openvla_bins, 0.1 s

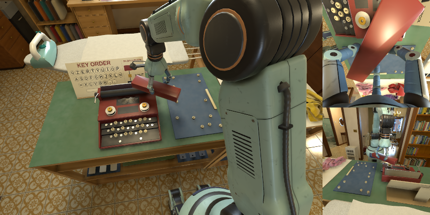R -21 -109 675, 1 56 83, 39 -77 51, 64, tips 0 -48 147, 31 20 146, -30 19 146. Base. Head -8 56. Camera 1515, 0 -56 -83

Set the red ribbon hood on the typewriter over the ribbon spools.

112 132 125 129 122 117 88 128 128 128 128 128 128 128 128 128 128 128 128 128 128
